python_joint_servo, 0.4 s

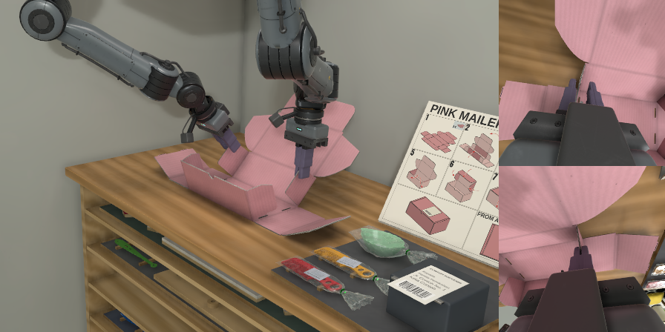R joints 15 -3 -31 60 -29 -75 58, 420 -24 89, -5 0 -100, -1 -100 0, 2. L joints -14 25 -33 90 15 -32 30, 406 224 96, 65 -1 -76, -1 -100 0, 24. Torso joints 698. Base. Camera -646 -1022 603, 63 70 -33, 75 -66 4
right.servo_j([0.269, -0.049, -0.535, 1.049, -0.500, -1.315, 1.019])
right.gripper.move(0.002)
left.servo_j([-0.240, 0.433, -0.569, 1.571, 0.262, -0.561, 0.519])
left.gripper.move(0.024)
torso.move(0.698)
base.move(0.000, 0.000, 0.000)

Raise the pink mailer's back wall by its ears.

right.servo_j([0.220, 0.178, -0.937, 1.316, -0.245, -1.159, 1.180])
right.gripper.move(0.000)
left.servo_j([-0.418, 0.479, -0.605, 1.732, 0.462, -0.520, 0.469])
left.gripper.move(0.038)
